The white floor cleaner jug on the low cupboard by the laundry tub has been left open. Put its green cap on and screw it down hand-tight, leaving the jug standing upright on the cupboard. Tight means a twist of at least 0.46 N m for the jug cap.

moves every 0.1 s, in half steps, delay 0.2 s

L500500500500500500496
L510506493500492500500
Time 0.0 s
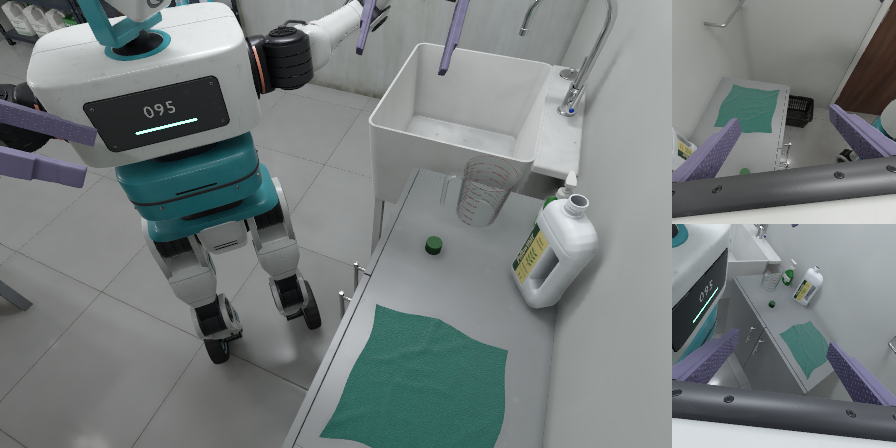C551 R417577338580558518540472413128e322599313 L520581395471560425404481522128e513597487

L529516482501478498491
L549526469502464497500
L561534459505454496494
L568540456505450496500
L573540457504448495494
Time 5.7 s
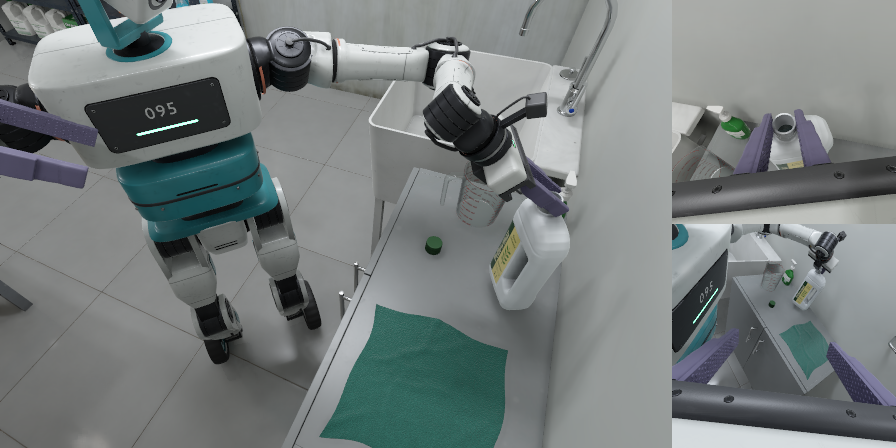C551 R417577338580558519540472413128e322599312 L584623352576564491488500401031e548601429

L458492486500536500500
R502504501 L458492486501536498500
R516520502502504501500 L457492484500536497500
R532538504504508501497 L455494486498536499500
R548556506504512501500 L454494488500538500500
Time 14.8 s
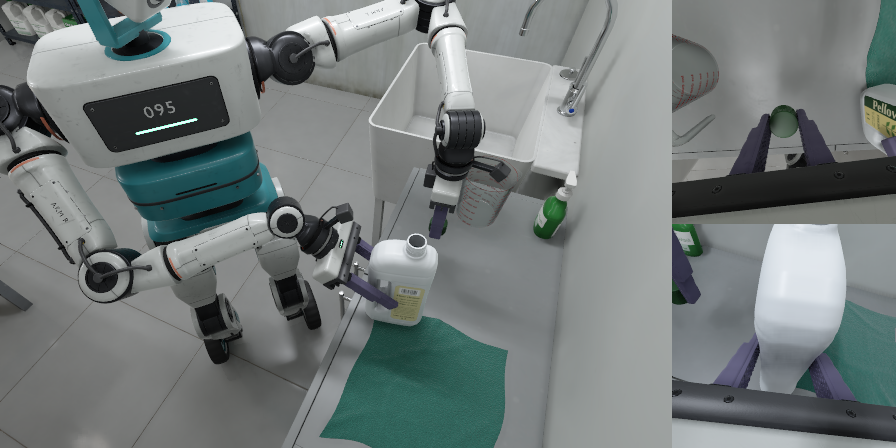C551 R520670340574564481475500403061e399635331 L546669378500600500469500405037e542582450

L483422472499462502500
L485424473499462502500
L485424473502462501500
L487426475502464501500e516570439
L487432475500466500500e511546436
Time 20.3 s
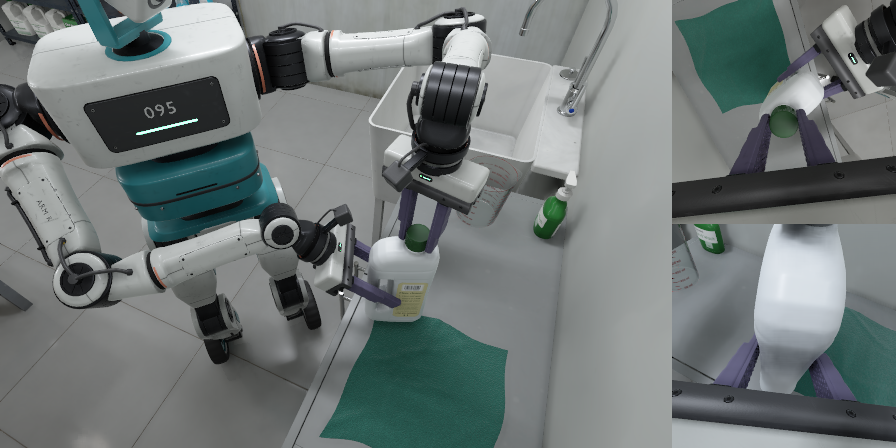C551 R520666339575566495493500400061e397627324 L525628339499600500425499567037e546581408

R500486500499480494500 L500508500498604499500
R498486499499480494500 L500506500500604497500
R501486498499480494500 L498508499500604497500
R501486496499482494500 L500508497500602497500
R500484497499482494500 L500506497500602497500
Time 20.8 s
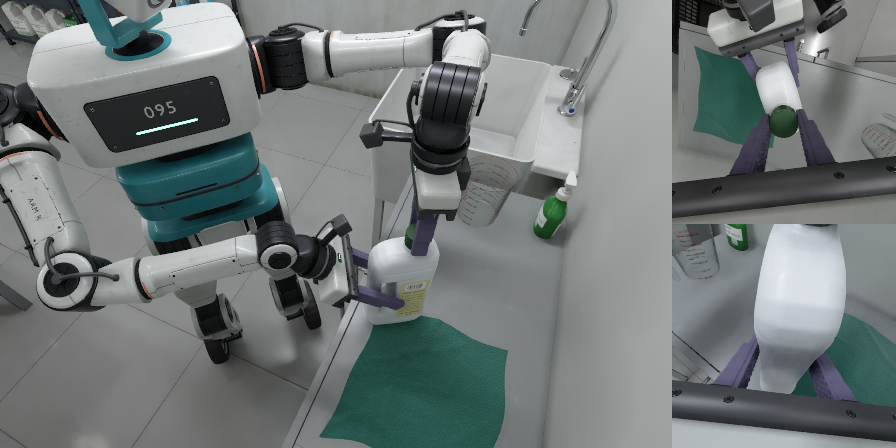C551 R520665338575566509511500401061e395623320 L525628339499600500515500599037e546582408

R501484498501482496500 L500506500500604497500e500500500
R501486498499484494500 L500508500500604497500
R501486498499484494500 L500508500500604497500
R501486498501484496500 L498508499500600497500
R501486498501486496500 L500508500500582497500
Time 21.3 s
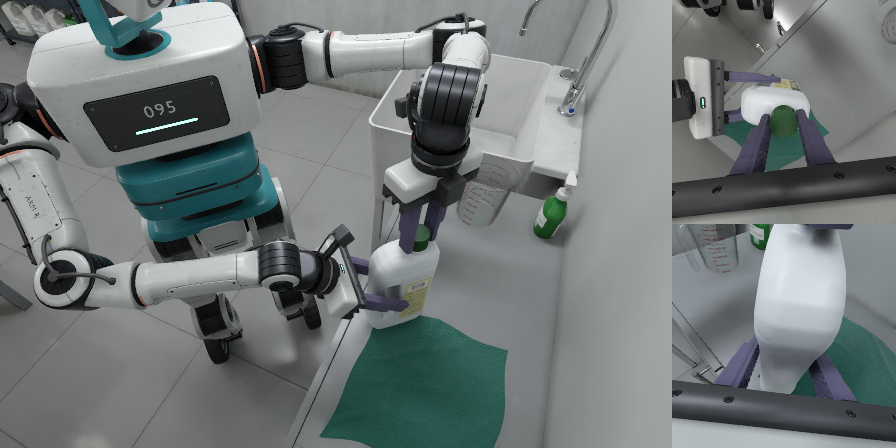C551 R520665337572566521528500404061e396621320 L525628338499600500590501543037e546582407

R498486499501488496500 L498508499500560497500
R497486500502490494500 L497508500500536497500
L498508503501518498500
R499486502502494494500
R499486502502494494500
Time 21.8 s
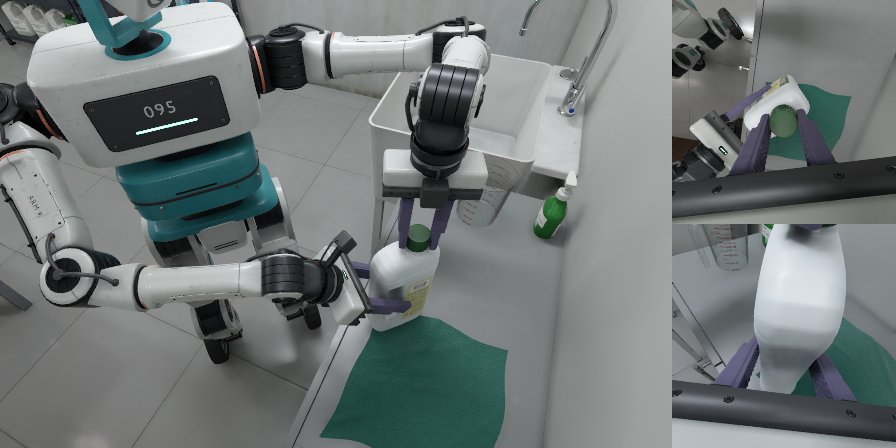C551 R520665337571565527535500406061e397621321 L525628338499600499600500490037e546584407

hold
hold
L499506502
hold
R498484503502494494500
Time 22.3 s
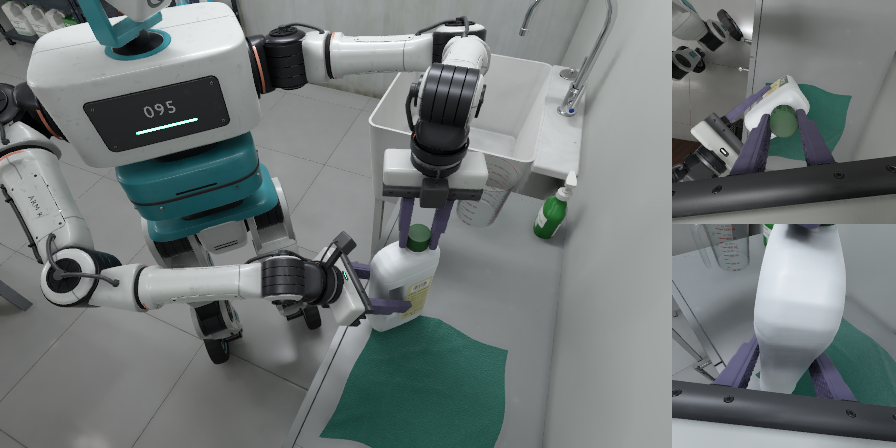C551 R520665337571565527536500407061e397621321 L525628338499600499599501489036e546584407

R498482503
R498482503
hold
hold
R500484500501484496500 L499510502501508498500
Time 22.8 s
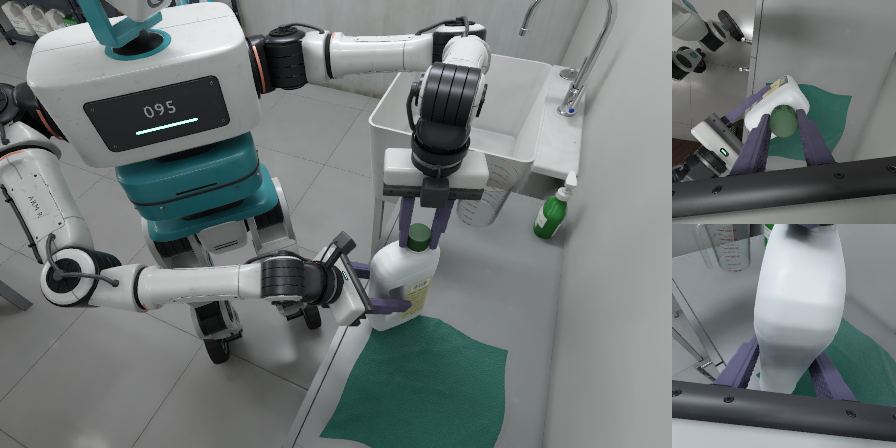C551 R520665337571565528537500407061e397621321 L525628338499600500599501489036e546584407

R500484497501474496500 L499510502501514498500
R500484497502470494500 L499510502501518498500
R500484500502472494500 L498508503501518498500
R499484502502480494500
R498486503
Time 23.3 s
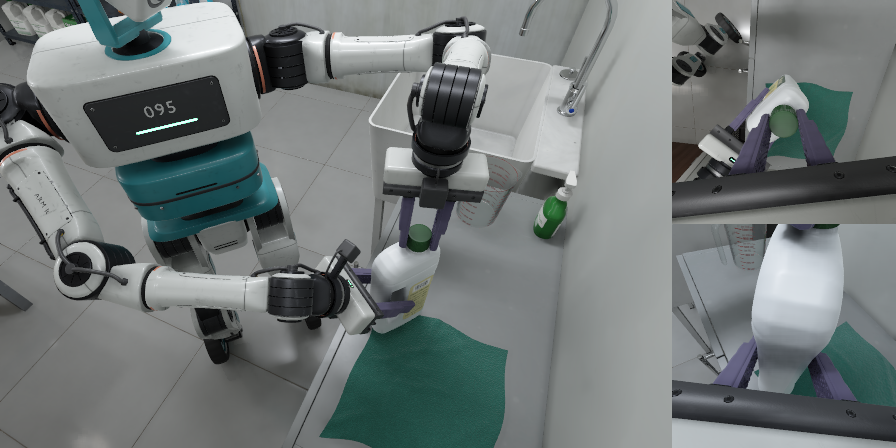C551 R521665336566565538550500414061e401620324 L525628338499600499599501483037e546584407

hold
hold
hold
Re502480491
Re502470487
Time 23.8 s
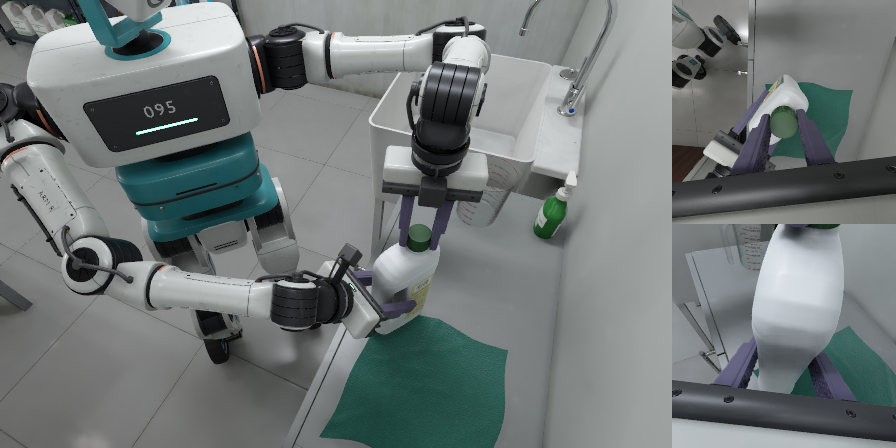C551 R521665336565564541554500416061e404620325 L525628338499600499598501481037e546584407

Re500458480
R496486502502492497500
R495486496500488497500
R500494503500488500540
R499494504502490501540
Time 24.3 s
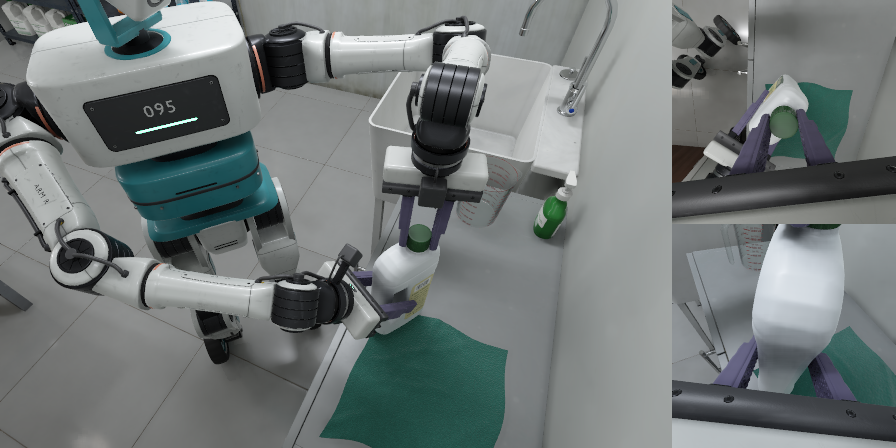C551 R521665336564564542555500416061e404614323 L525628338499600499598501482037e546584407

R496492505503492500540 L494508501501508498500
R495492504503494500540
R489510494500498503530 L498492499
hold
hold
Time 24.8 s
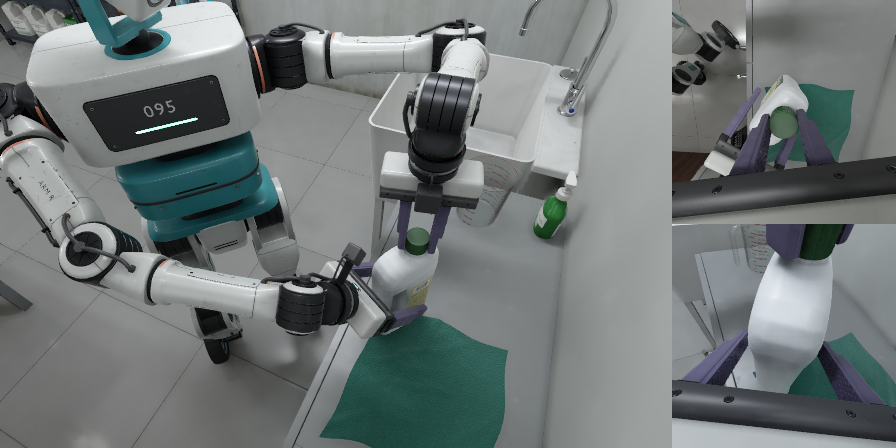C551 R522663336562564545559500419101e407613325 L525631338500600500598500478037e546584407

hold
hold
hold
R492498497500500500507
R473490482
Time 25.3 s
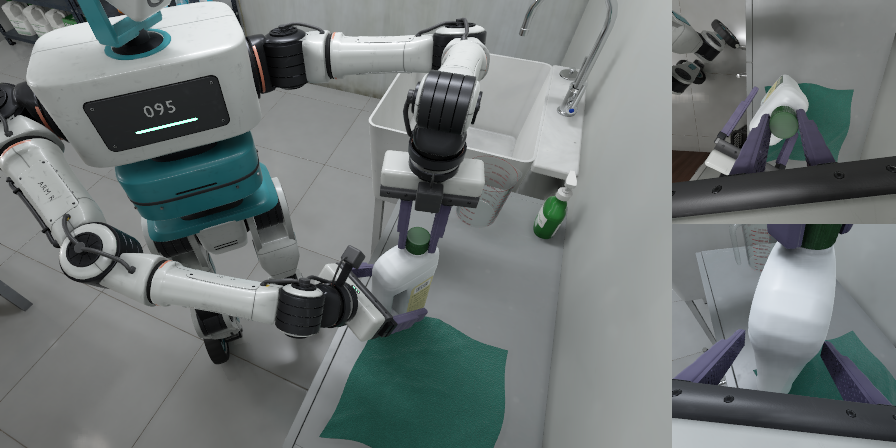C551 R521664336562564545559500419110e407613325 L525630338500600500598500478037e546584407

R453480466500500500507e451490458 L500492503500498500500
R443476459 L512490511500490500500
R446478462500498500504 L529490522500482500500e504492528
R458482473 L543488533500474500500
R471486483 L549482538500470500500
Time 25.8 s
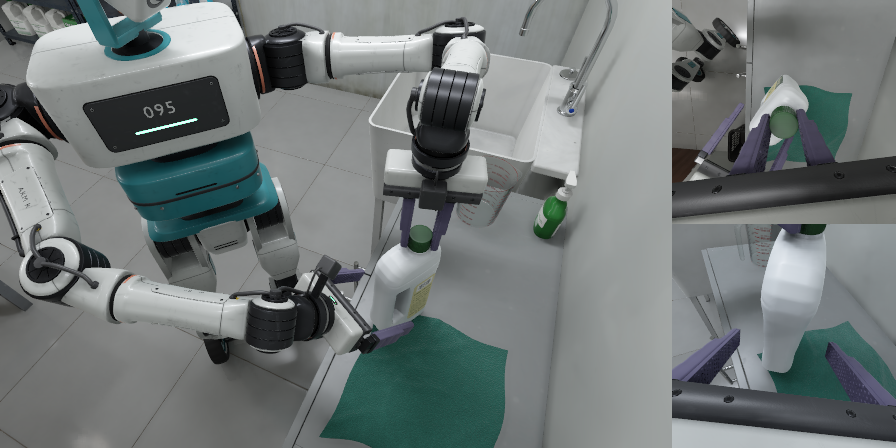C551 R511660329562564545559500419128e398612318 L527630340500600500599500483037e547585408

R484492491 L551480539500468500500
L551484539500468500500
L553488540500468500500
L553488540500466500500
L551488539500466500500
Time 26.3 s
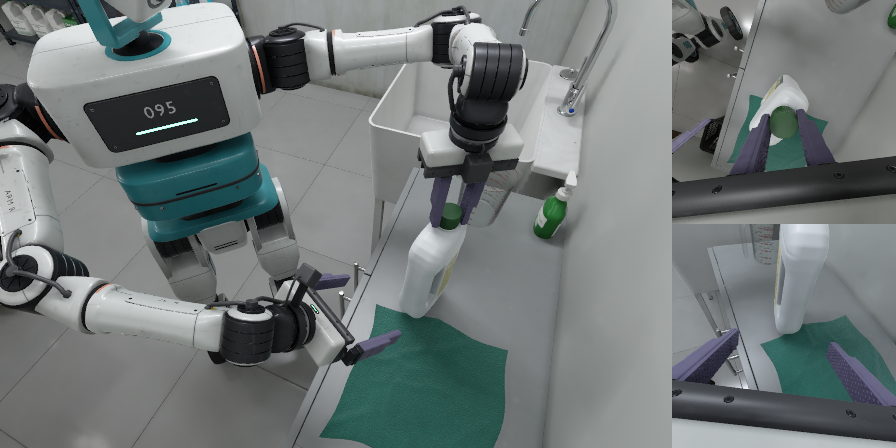C551 R506658325561565545559500420128e392611314 L541628350500600500599500512037e548585419

L547490538500470500500
L541496531498474499500
L530504523498480499500
L516514512500488500500
L504520505
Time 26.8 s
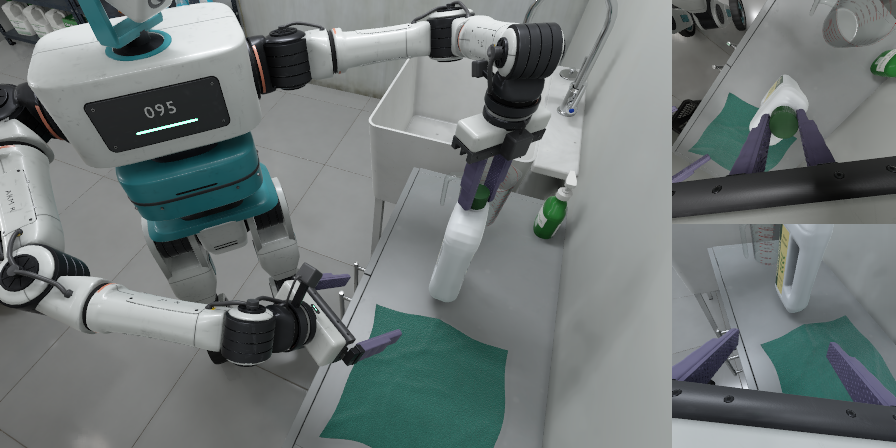C551 R506658325561565546560500420128e392611314 L554628359500600500592500540037e548587429

L499516502
L497508500
L497500500
hold
hold
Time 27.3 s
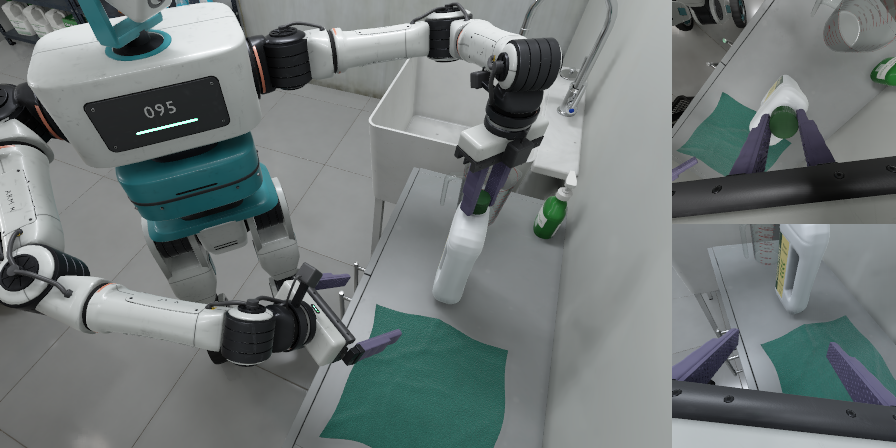C551 R506658325561565546560500420128e392611314 L555633361500600500590500543037e548588432

hold
hold
R498502499
R497504498
hold
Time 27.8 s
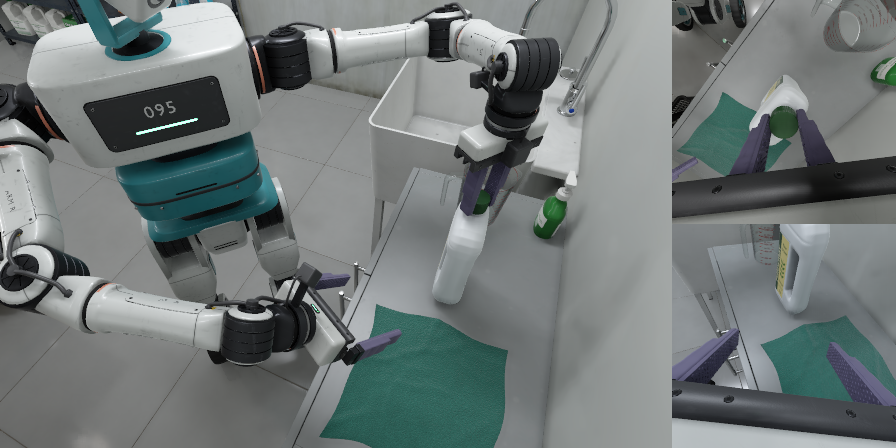C551 R506658325561565546560500420128e392611314 L555633361500600500590500543037e548588432

hold
hold
R500500500 L498504499500500500538
hold
hold
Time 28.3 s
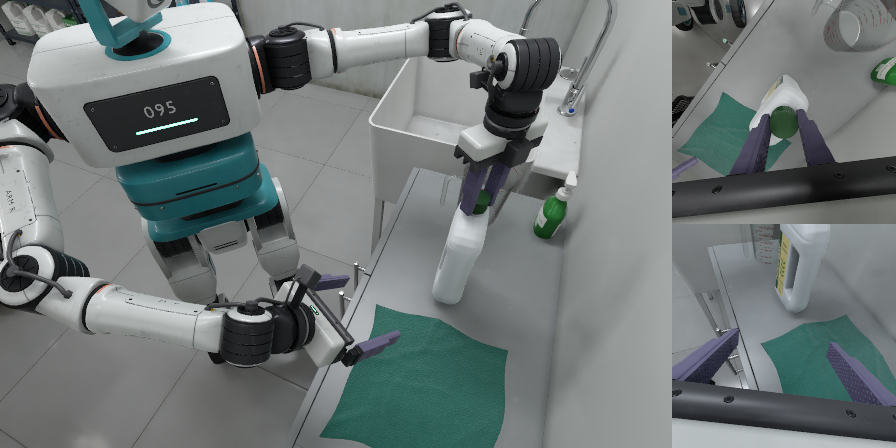C551 R506658325561565546560500420128e392611314 L555633361500600500590500543037e548588432

hold
hold
hold
L500490500498500499518
L503466500495500496500
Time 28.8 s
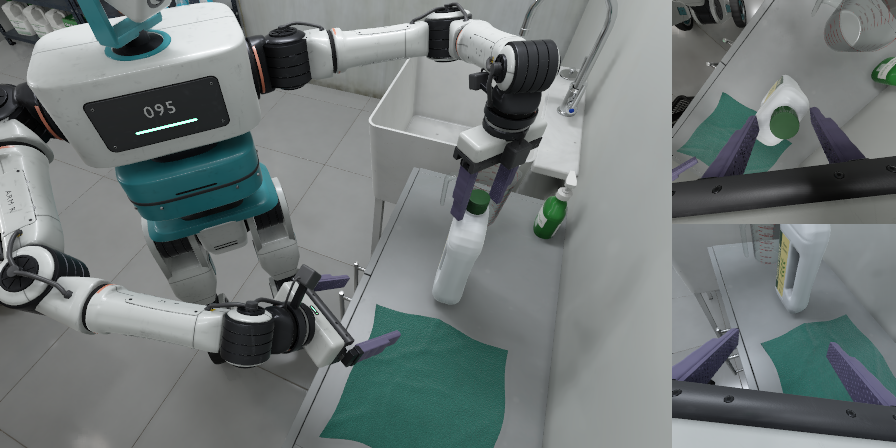C551 R506658325561565546560500420128e392612314 L555633360500600500590500543075e548588432

L502446501493500490514
L494444505487500480500
L487454510481500475508
L483464512481500473500
L482470514479500471509
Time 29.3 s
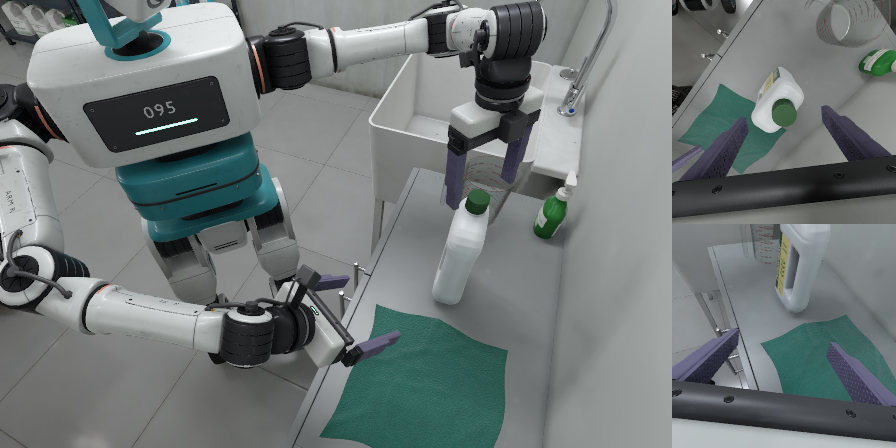C551 R506658325561564546560500420128e392611314 L554623361511599492590493543114e547587434

L480472513479500471500
L480474513479500474504
L484480511485500481500
L492488507490500487500
L496494502
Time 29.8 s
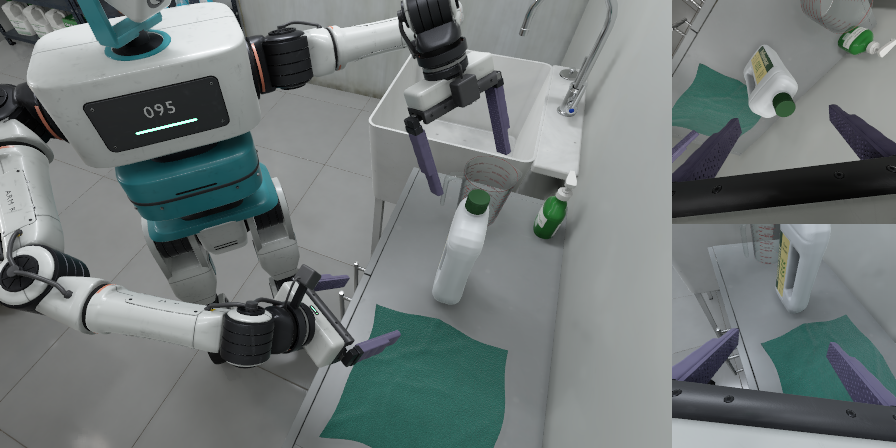C551 R506658325561564546560500420128e392611314 L549615365537589473586479546127e545590446

hold
hold
hold
hold
hold
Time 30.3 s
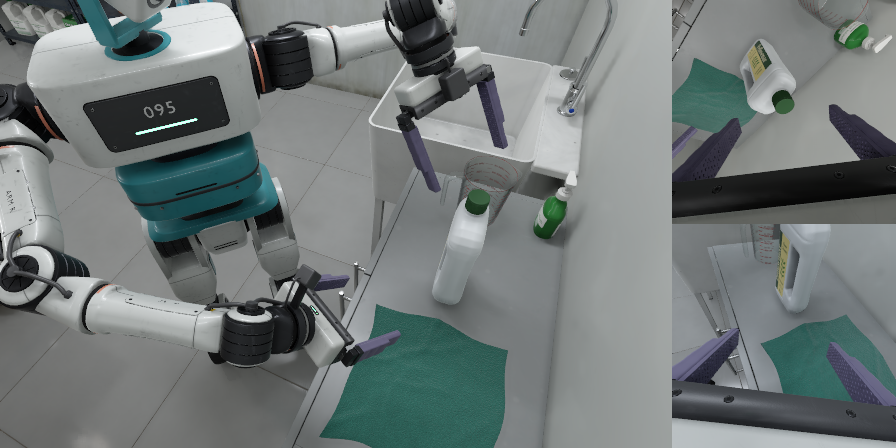C551 R506658325561564546560500420128e392611314 L548613365540587470585477547127e544590448

hold
hold
hold
hold
hold
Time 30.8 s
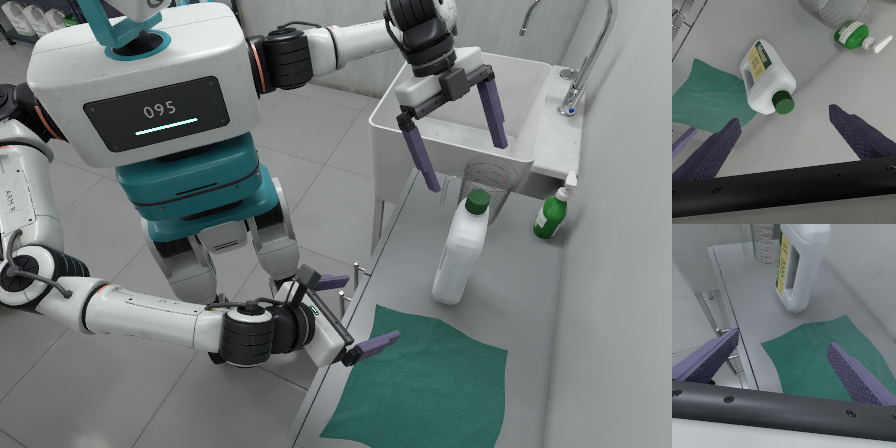C551 R506658325561565546560500420128e392611314 L548613365540587470585477547127e544590448

hold
hold
hold
hold
hold
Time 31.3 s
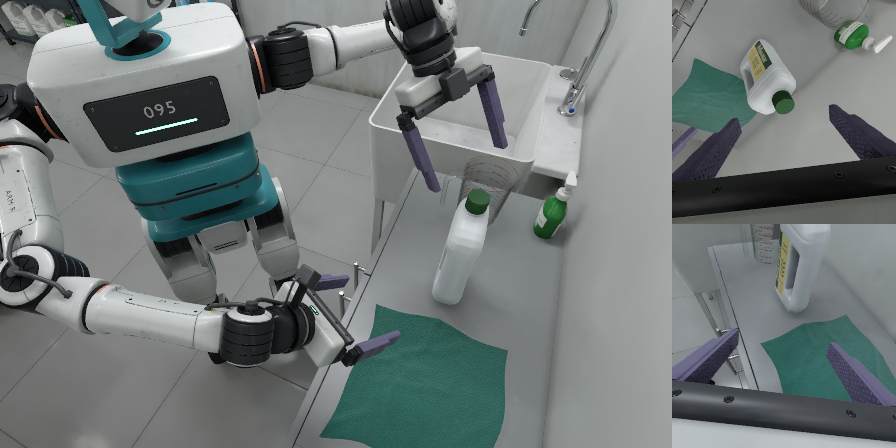C551 R506658325561565546560500420128e392611314 L548613365540587470585477547127e544590448

done
